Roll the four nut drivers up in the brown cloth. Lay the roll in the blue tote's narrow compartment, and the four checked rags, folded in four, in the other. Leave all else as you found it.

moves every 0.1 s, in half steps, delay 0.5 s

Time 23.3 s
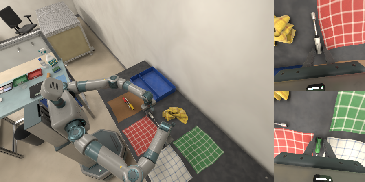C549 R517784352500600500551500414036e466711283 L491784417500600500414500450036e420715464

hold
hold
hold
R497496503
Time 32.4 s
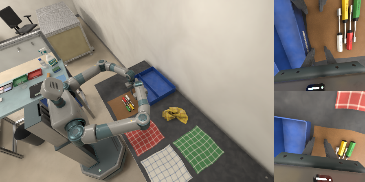C549 R475784450500600500414500449041e480715365 L455784484500600500414500449041e382717527

hold
L499506499
R499506499500500500497 L497506500500500500495
R497506497 L496506499
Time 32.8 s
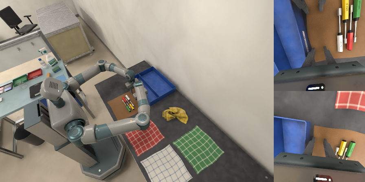C549 R474784450500600500414500449038e480715365 L455785484500600500414500449039e382717527

R494504497500500500494 L494506497500500500490
R493504496 L493504496
R492504494500500500495 L490504496500500500496
R490506493 L489504494
R490506493500500500495 L489506494499500501495
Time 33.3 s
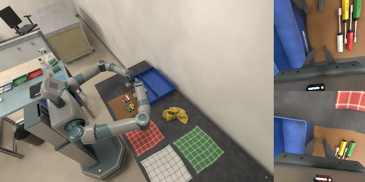C549 R474784450500600500414500449035e480715365 L455785484500600500414500449035e382717527

R490504493 L489506494
R492506494499500501495 L492504494499500501496
R490506493 L489504494
R492506494499500501495 L489506494500500500495
